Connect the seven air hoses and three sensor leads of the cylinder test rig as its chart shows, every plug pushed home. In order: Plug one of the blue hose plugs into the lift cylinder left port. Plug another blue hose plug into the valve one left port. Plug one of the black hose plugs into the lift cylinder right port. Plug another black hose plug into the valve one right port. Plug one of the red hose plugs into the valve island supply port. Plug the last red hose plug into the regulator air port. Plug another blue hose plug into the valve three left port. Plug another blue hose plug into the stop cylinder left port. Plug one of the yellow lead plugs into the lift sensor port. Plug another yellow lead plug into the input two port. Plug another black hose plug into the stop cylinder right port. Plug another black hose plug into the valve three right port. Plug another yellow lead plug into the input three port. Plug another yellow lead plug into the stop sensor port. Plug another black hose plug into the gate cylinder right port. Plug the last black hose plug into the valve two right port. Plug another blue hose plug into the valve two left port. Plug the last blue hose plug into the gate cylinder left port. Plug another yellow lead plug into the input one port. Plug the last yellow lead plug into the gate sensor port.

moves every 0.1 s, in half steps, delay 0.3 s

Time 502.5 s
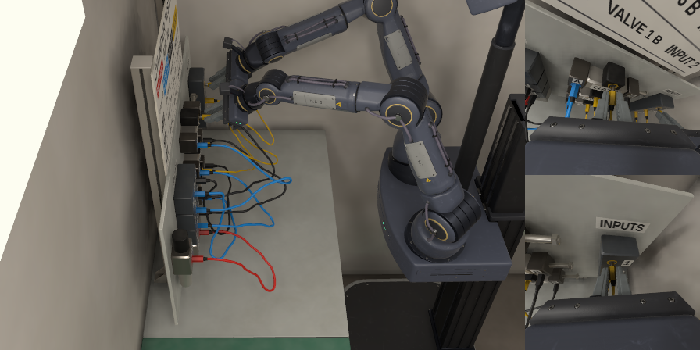C545 R462790634427566516499475597013e578730645 L464775579427562528499459591013e580727534

R487500497 L488500498
R486500499 L486500499
R481500498 L483500499
R478500498 L480500499
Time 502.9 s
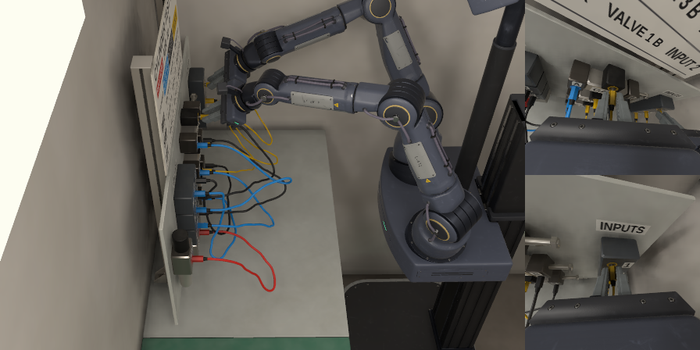C545 R461790634427566516499474597013e577730645 L462775579427563528499459591013e578728535

R477500497 L477500500
R480500497 L477500500
R477498497 L480500499
R476498498 L477500500
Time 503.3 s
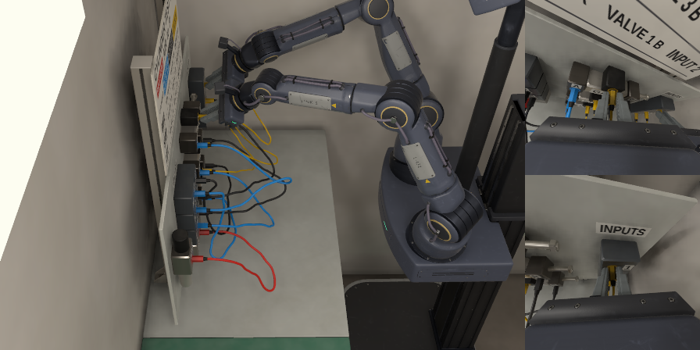C545 R460790634427567517499474597014e575731644 L461775579428563528499459591013e576729535

hold
hold
hold
R487498497 L488500498
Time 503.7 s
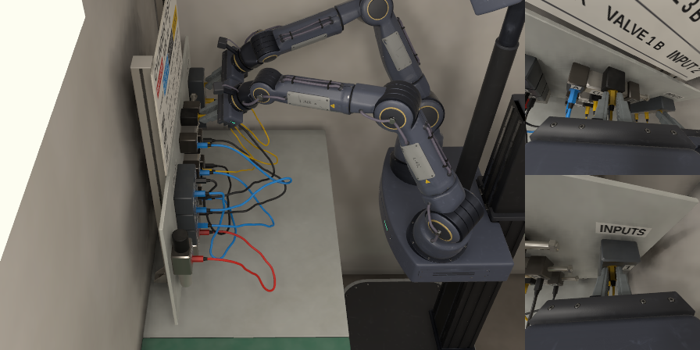C545 R460790634428568517499474597013e574732644 L461775579428564528499459591013e575730535

R497500497501498506510 L498500499502498504510
hold
R497498497 L498500499500500503500
hold
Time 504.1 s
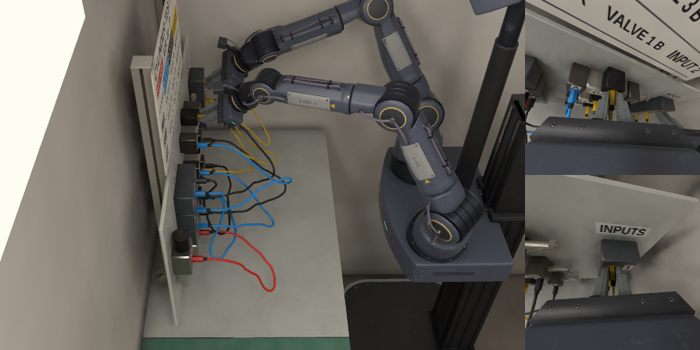C545 R460790634428567517499474597013e574732644 L461775579428563528499459591013e575730535

hold
hold
hold
hold
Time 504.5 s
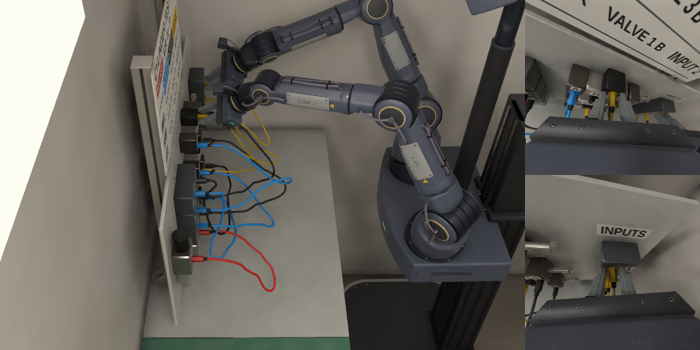C545 R459790634427566516498474597023e575731644 L460775579427562528499458591023e576729535

hold
hold
L504496498
hold
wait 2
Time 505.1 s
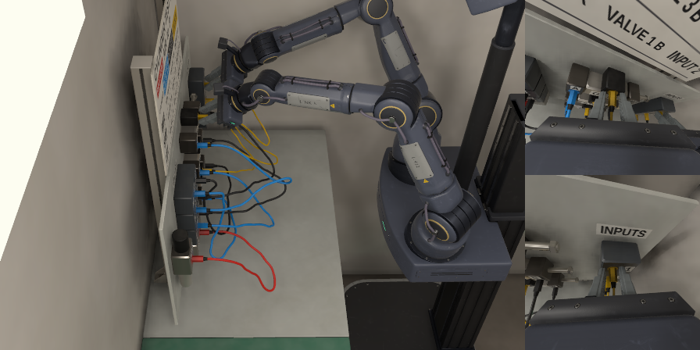C545 R459790634427566516498474597023e576731644 L460775579427562528499458591023e577729535

R511492496 L511492496
R521484493 L522484492
R538468492 L540470486
R553458489 L555460483
R570456487498502499500 L572456481497504497500
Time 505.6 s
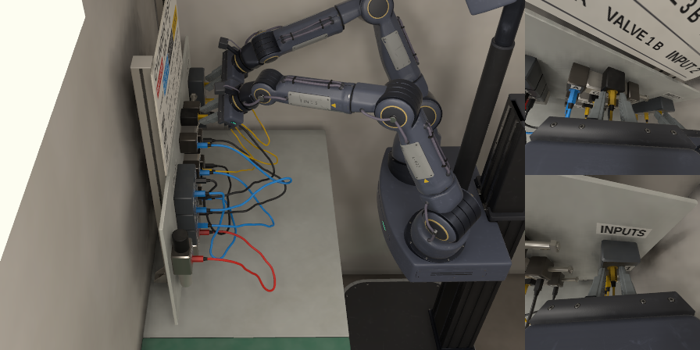C545 R460790634427566516498474597023e576731644 L461774578427562528499458591023e577729535

R581460486497504495500 L586458482494506495500
R588464486495508491500 L597462485492510491500
R589472485496510486500 L598466489490514490500
R585478481495514483500 L598468489487518487500
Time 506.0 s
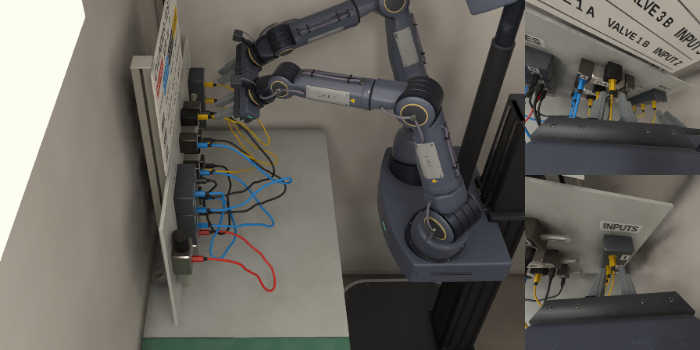C545 R472782632427566517499475597023e586726645 L474766575428563528500460592023e587723530

R573482476495516481500 L596472490487520487500
R550486476492514481500 L583478490486516492500
R530488478490512487500 L571482488484510495500
R516490487491508495500 L552488490486504499500
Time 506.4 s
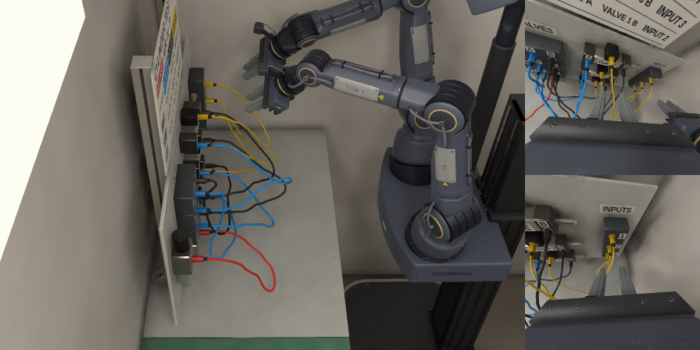C545 R489776629435574520505478597023e599722646 L494759573436570530507466594023e600718520

R508492493493502499500 L532494492492500501500
R505494497 L517498495496500502500
hold
hold
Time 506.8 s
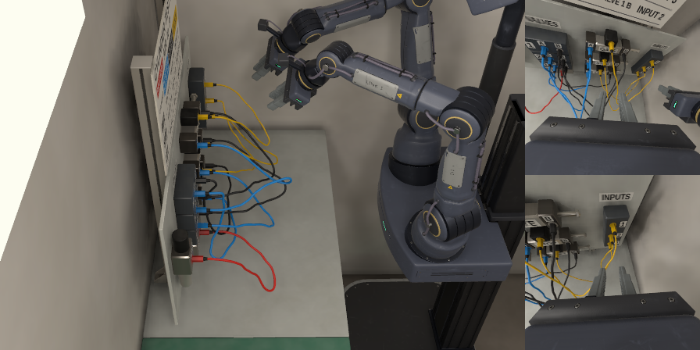C545 R495774625442579519511484598023e601722645 L506756571439575527513475596023e607717513

hold
hold
hold
L504500501
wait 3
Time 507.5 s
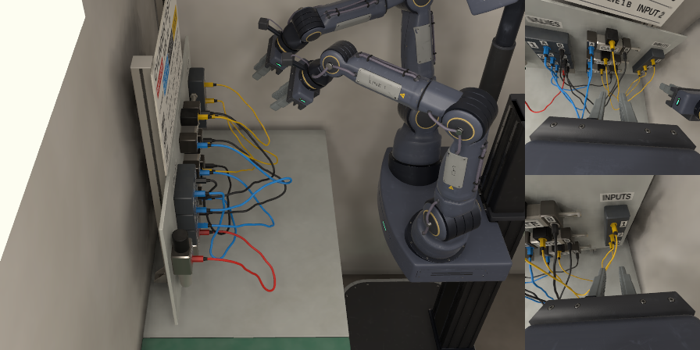C545 R495774625442579518510485598023e601722645 L508756570439575526513476596023e609717512

hold
hold
hold
hold
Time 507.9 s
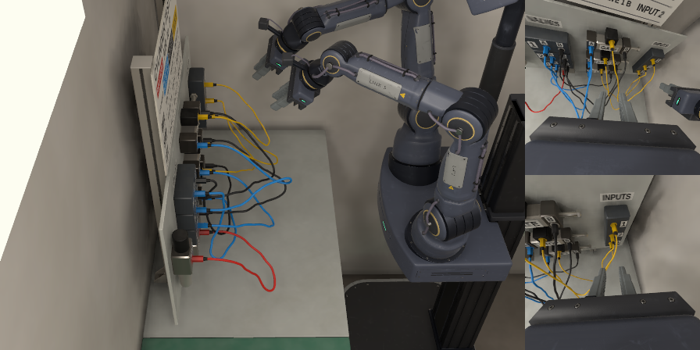C545 R495774625442579518510485598023e601722645 L508756571439575526513476596023e609717512

hold
hold
hold
hold
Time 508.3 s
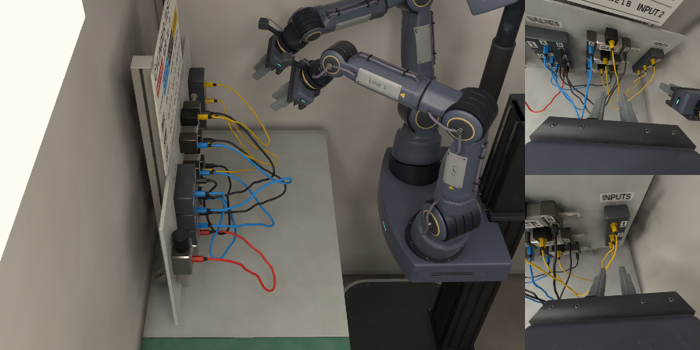C545 R495774625442579518510485598023e601722645 L508756571439575526513476596023e609717512

done
